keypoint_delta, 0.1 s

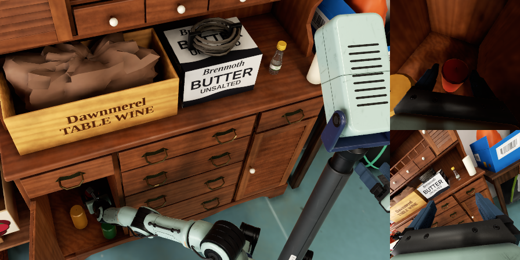R 546 907 591, -35 14 93, 88 37 28, 94. L -343 1655 883, -43 58 70, 85 0 52, 75. Camera 1763, 6 79 61, 100 -7 0

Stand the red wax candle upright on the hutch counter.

R500500500 L499502500500499501500499501
